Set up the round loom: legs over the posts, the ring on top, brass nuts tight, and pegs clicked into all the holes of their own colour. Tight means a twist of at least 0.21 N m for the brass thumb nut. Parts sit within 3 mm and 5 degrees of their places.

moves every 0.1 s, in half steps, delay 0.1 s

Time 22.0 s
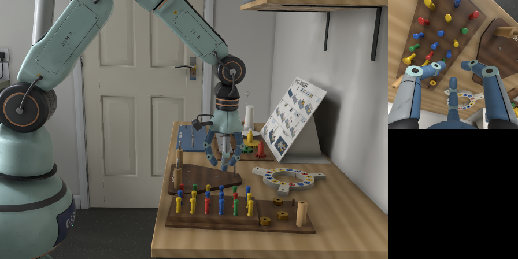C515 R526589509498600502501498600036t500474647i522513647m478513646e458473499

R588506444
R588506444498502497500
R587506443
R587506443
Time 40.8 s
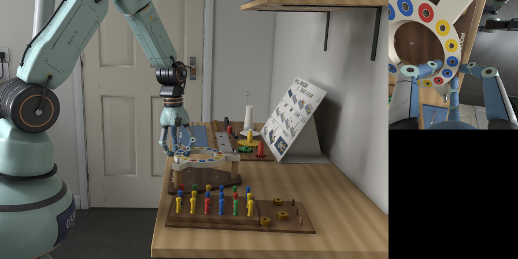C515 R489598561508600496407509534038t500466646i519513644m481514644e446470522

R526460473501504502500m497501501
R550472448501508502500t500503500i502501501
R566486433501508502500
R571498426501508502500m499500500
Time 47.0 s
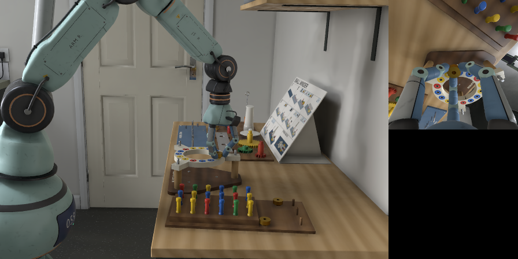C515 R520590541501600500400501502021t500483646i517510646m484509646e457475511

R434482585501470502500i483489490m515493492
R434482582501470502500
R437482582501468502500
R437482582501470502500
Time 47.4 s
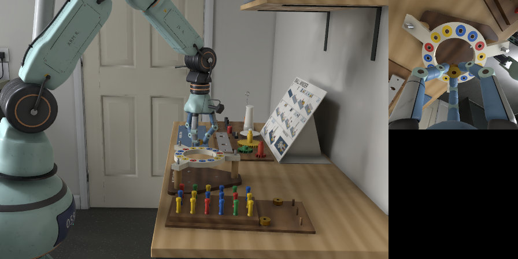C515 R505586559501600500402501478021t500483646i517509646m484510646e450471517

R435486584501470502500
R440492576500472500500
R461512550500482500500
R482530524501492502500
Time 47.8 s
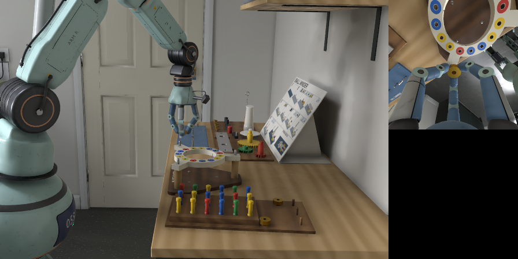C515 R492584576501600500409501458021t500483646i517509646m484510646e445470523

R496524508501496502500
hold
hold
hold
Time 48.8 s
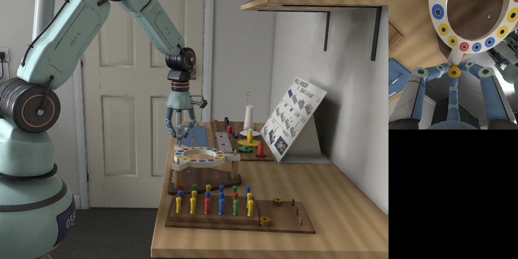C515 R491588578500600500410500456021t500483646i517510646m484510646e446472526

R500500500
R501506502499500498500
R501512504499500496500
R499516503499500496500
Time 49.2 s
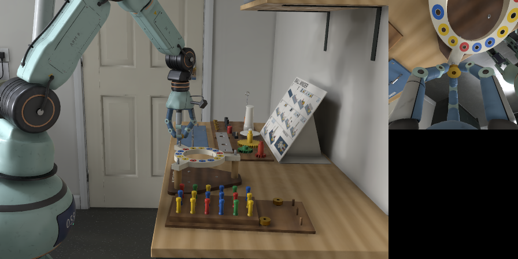C515 R491588578500600500410500456021t500483646i517510646m484510646e446472526

R500516500
R502516499
R502516499
R500510500
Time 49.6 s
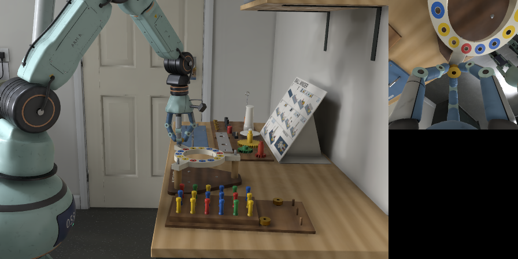C515 R491592579502600500410502455021t500483646i517510646m484510646e447473528

hold
hold
R500502500500530500500
R500502500500564500500i484489490m516493492
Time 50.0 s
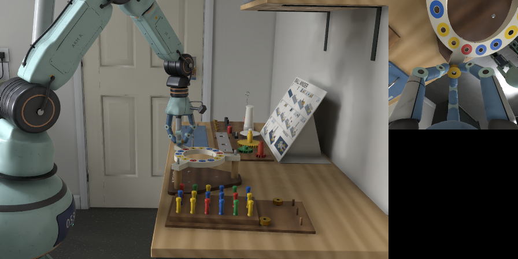C515 R491593579502600500409502458021t500483646i517510646m484510646e448474528

R500502500500586500500
R502502499500598500500
R502502499500602500500m514492493
R502502499500604500500i482491490
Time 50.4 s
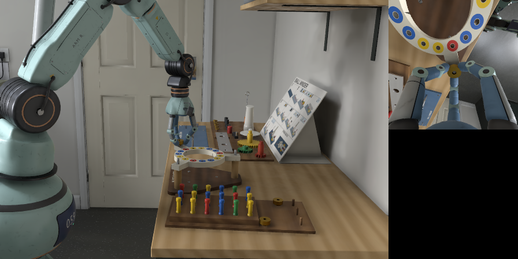C515 R491593579501600498403502522021t500483646i518509646m485511646e448474528

R500502500500606500500
R500502500500604500500
R500502500500604500500t501512494i481492490m512491493
R500502500501604502500
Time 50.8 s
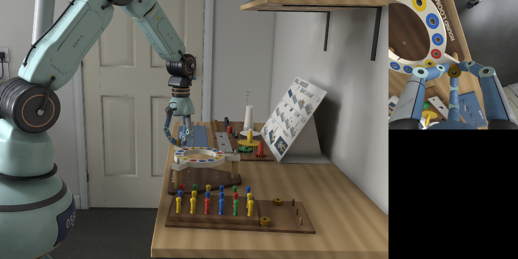C515 R491593578500600498447502585021t500483646i518509646m485511646e448474529

R500502500501602502500
R500502500500606500500
R500500500500604500500
R500500500500604500500
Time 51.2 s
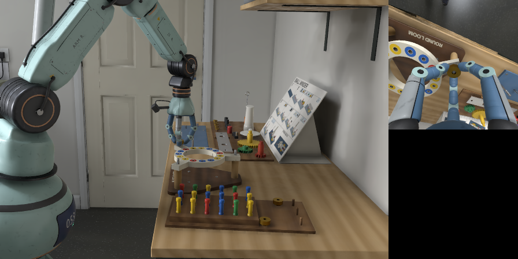C515 R491593578498600499522501598021t500483646i517509646m485510645e449474528

R500502500500604500500
R498500501500602500500
R499500503500604500500
R501502502500602500500
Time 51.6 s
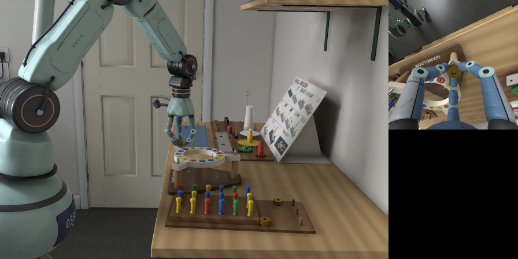C515 R491593578498600500584502554021t500483646i517509646m484509646e449474528

R501500502502604499500
R501500502502602499500
R501500502502604499500
R501500502500602500500
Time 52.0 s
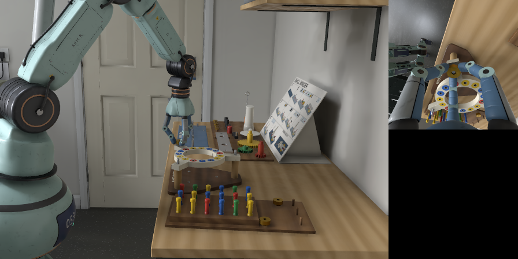C515 R491593578499600502598502479021t500482646i517509646m484509646e448474527

R501500502500604500500
R501500502500604500500
R501500502502604499500
R501500502502602499500
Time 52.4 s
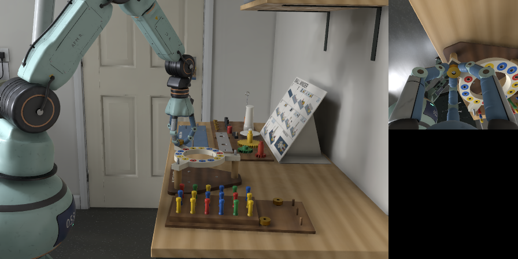C515 R491593578500600502555502416021t500483646i516510646m484509646e448473527

R503500501500604500500
R503500501500602500500
R501500502500592500500
R501500502500574500500t501512494m515493493
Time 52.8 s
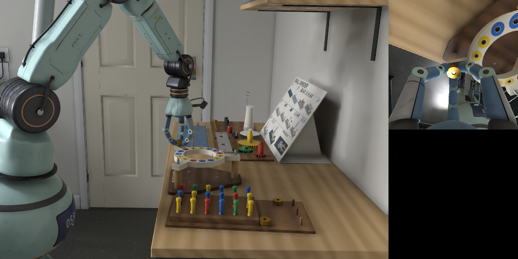C515 R491593579502600502482502402021t500483646i516510646m483509646e447473527

R500500500499542498500
R500500500499514498500
hold
hold
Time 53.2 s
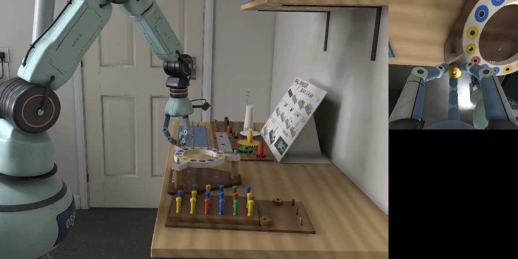C515 R491593579503600501456502410021t500483646i516510646m484510646e447473528

Rt501509496i487493494m511494495
R502498499500498500500t500503499i496497498m504498499
R502496499499494503500t500499500i501500500m499501500
R501496497499486506500t500497500i503502500m497502500
R502498499501462504500t500495500i504502500m496503500
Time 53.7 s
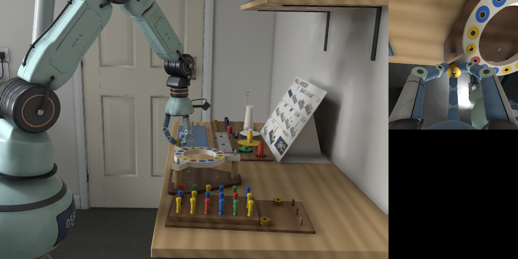C515 R491593579501600501459501409024t500481647i518511646m482511646e448473528

R502498499501436502500
R500500500500414500500t500497500i501501500m498501500
R500500500499400498500t500497500i501500500
R500500500500394500500i501500500
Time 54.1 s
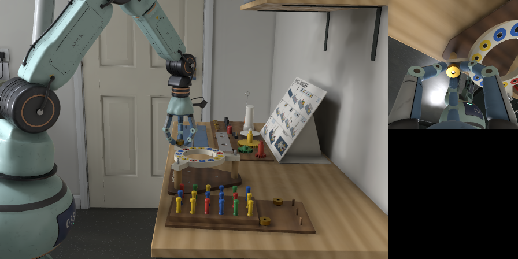C515 R491592578500600501511501401032t500477646i521512646m479513646e448474528

R500500500500394500500m499500500
R500500500500392500500t500499500
R500500500500394500500
R500500500500394500500
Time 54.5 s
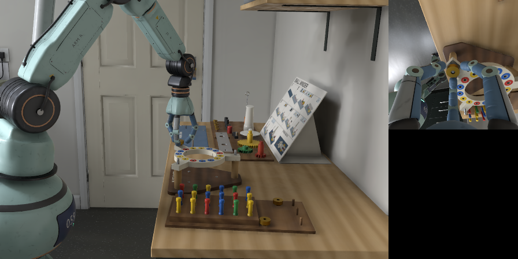C515 R491592578500600500580500440034t500475646i522512646m478513646e448474528

R500500500500394500500
R500500500500394500500
R500500500500394500500
R500500500500394500500
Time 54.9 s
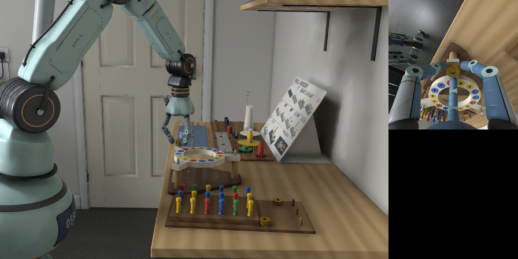C515 R491592578500600500600500506035t500475646i522512646m478513646e448474528

R500500500500394500500
R500500500500394500500
R500500500500392500500
R500500500500392500500
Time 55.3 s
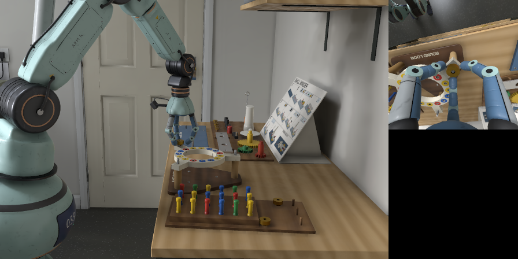C515 R491592578500600500557500582035t500475646i522512646m478513646e448474528

R500500500500394500500
R500500500500392500500
R500500500500392500500
R500500500500396500500
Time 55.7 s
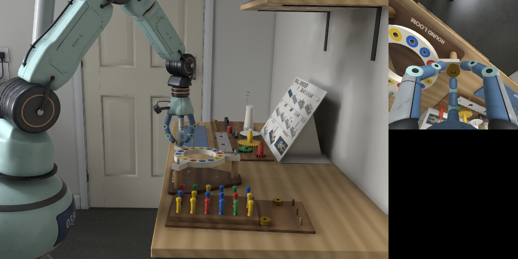C515 R491592578500600501479499598035t500475646i522512646m478513646e448474528

R500500500500396500500
R500500500500392500500
R500500500500392500500
R500500500502392499500
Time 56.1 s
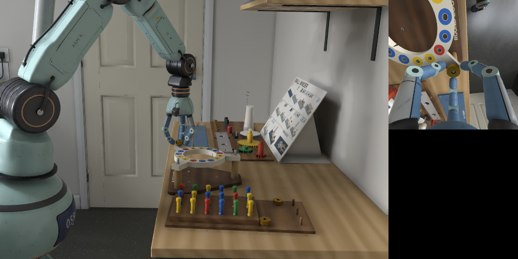C515 R491592578499600500415499553035t500475646i522512646m478513646e448474528

R500500500502394499500
R500500500500394500500
R500500500499396498500
R500500500500406500500
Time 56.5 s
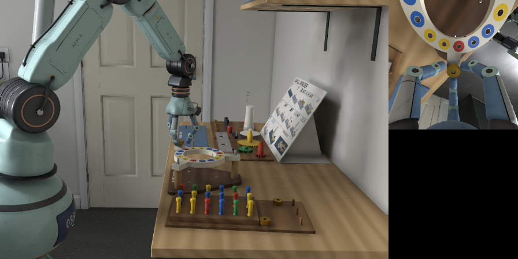C515 R491592578499600501403500475035t500475646i522512646m478513646e448474528

R500500500500424500500
R500500500500456500500
R500500500
R500500500500498500500
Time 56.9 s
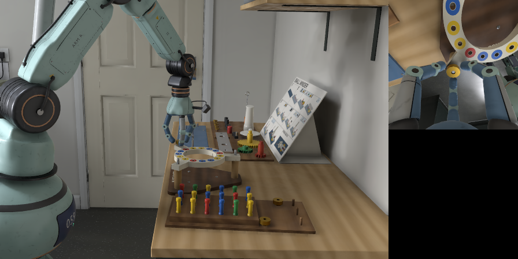C515 R491592578500600500424500435035t500475646i522512646m478513646e448474528

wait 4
Rt500505500i496498500m504498500
R500502500502500499500
Rt500505500m504498500
Rt500505500i496498500m504498500
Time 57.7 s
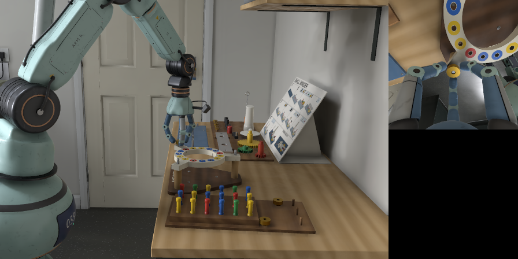C515 R491593578500600501424500434029t500478647i519511646m480512646e448474528

Rt500505500i496498500m504498500
R498500501500506500500t500501500i501500500m504498500
R498500501500532500500t500503498i496498498m504497498
R500502500500562500500t500508496i489494495m509494495
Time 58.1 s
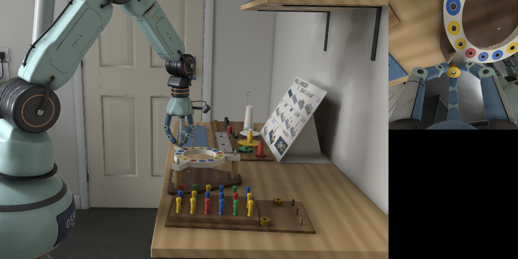C515 R491593578500600501423501436024t500481647i518510647m483511647e448473528

R500502500500586500500t500512494i484492492m512491492
R500500500500602500500t500509496i487494494m509493495
R501500502501606502500t500510495i486494493m510492494
R501500502501608502500t500511495i485493492m512491493
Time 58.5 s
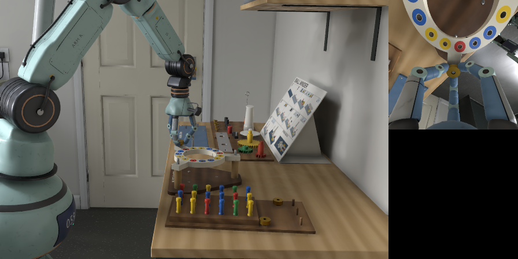C515 R491593578501600501400501491022t500482646i517509646m484510646e448473528

R500498500500608500500t500512494i483492491m513490492
R500498500498608501500
R501500502501608502500
R501498502500610500500
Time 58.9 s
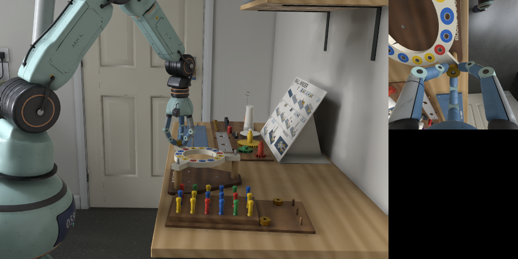C515 R491593578500600501419500558022t500482646i517510646m484510646e448474528

R500498500500610500500
R501498502500608500500
R500498500500608500500
R500498500501608502500
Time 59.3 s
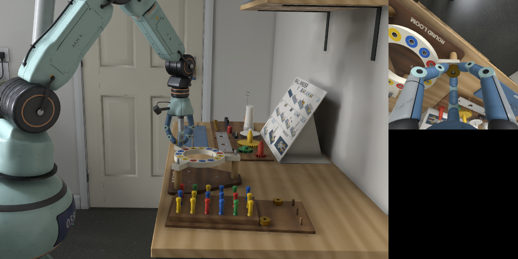C515 R491593578500600500498500600021t500482646i517509646m485510646e448474528

R500498500501608502500
R500498500500608500500
R501498502500608500500
R500498500500610500500
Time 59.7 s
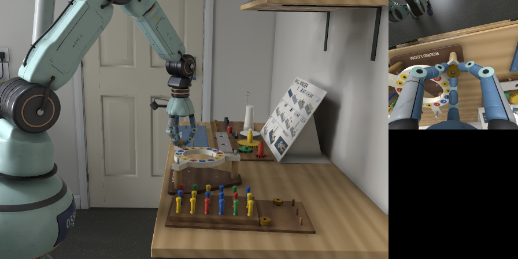C515 R491593578500600501572500570021t500482646i517509646m484510646e448474528

R500498500500610500500
R500498500500610500500
R500498500500610500500
R500498500500608500500
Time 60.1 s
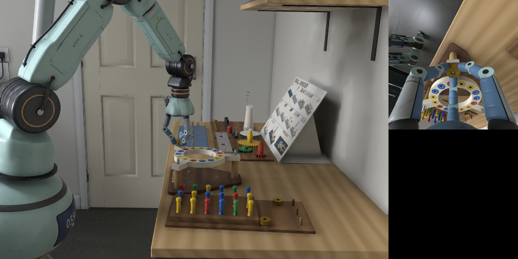C515 R491593578500600500600500494021t500482646i516509646m484510646e448474528

R500498500500608500500
R500498500500610500500
R500498500500608500500i485491492m513490493
R500498500500608500500
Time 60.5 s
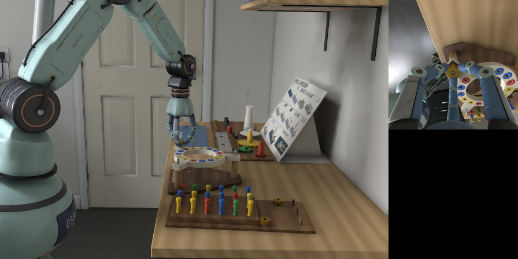C515 R491593578500600500564501423021t500482646i516510646m484510646e448474528

R500498500500610500500
R500498500500608500500
R500498500500594500500
R500498500500576500500
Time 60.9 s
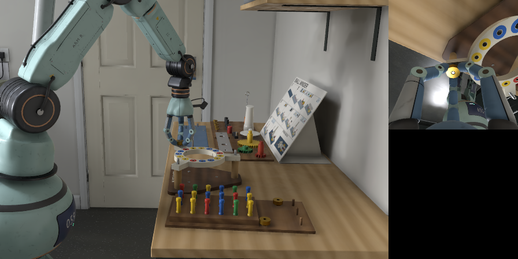C515 R491593578500600501487501401022t500482646i516509646m484510646e448474528

R499498503500546500500t500510496i487493494m511491494
Rt500508497i490494495m509492495
Rt500509496i488493494
R500498500t500510496i487492493m511490494
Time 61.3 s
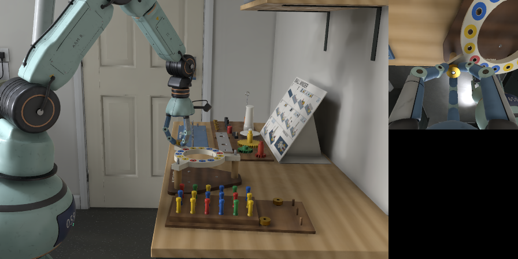C515 R491593578500600501452500412022t500482646i517510646m484510646e448474528

Rt500508497i489494495m509492495
Rt500503499i496498499m503497499
R501496502500494500500t500499500i501501500m499501500
R501496502500468500500t500497500i503502500m497502500
R500498500500438500500t500495499i504502499m496502499
R499500498500414500500t500496500
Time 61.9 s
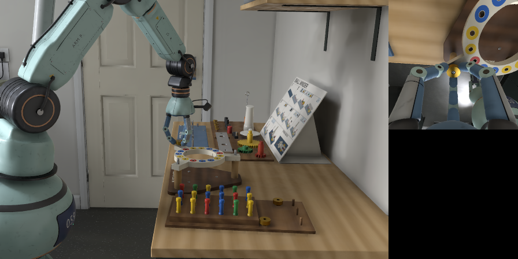C515 R491593579500600501462501408026t500480646i518511647m482511647e448474528

R500500500500400500500t500497500i503501500
R500500500502394499500t500498500m498501500
R500500500502394499500m499501501
R500500500499394498500
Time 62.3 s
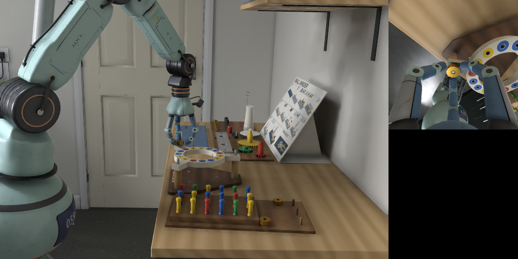C515 R491593579500600501533501406033t500476646i522512646m479512646e448474528

R500500500499392498500
R500500500500392500500
R500500500500392500500t500499501
R500500500500394500500
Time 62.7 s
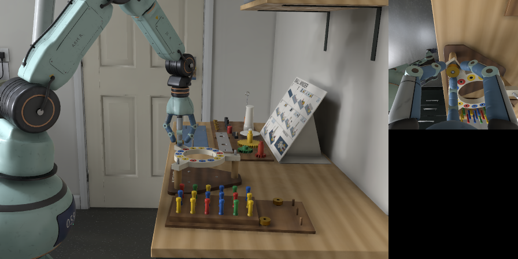C515 R491592579500600501586500450034t500475646i522512646m478513647e448473528

R500500500500392500500
R500500500500392500500
R500500500500394500500
R500500500499394498500
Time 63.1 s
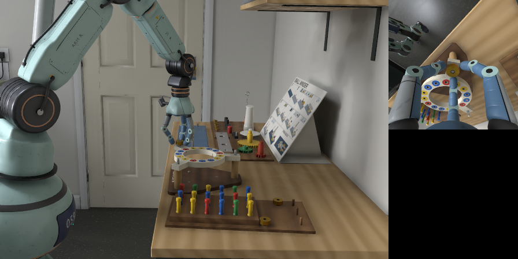C515 R491592579500600501592500538035t500474647i522512646m478513647e448473527

R500500500499394498500
R500500500500392500500
R500500500500392500500
R500500500500390500500
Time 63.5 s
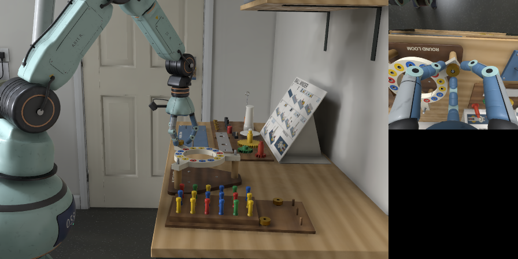C515 R491592579500600501536499593035t500474647i522512646m478513647e448473527

R500500500499392498500
R500500500499392498500
R498500501500394500500
R500500500500392500500
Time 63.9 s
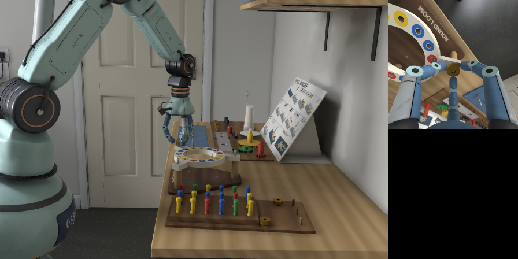C515 R491592578500600501456499590035t500474647i522512646m478513647e448473528

R500500500500392500500
R500500500500392500500
R500500500499392498500
R500500500499392498500
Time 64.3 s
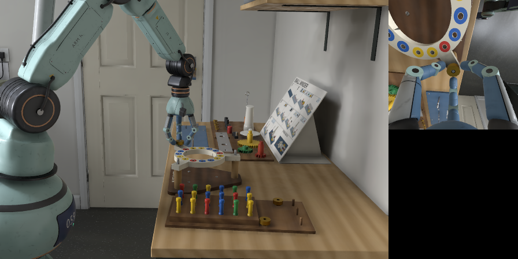C515 R491592579500600501405499530035t500474647i522512646m478513647e448474528

R500500500500394500500
R500500500500406500500
R500500500500422500500
R500500500500456500500
